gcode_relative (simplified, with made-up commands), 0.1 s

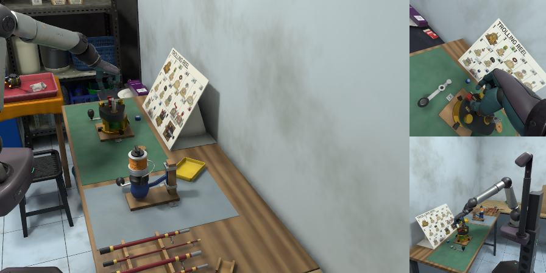R 352 483 162, 0 0 -100, 84 54 0, 17, tips 14 24 124, 15 69 125, 6 44 74, -10 40 66, -21 39 60. Base. Camera 639 -1053 794, 5 88 -48, 100 -5 3

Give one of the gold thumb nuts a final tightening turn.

G91 G1 X2.3 Y-1.5 Z1.3 A-0.1 B0.1 C5.9 S16.9
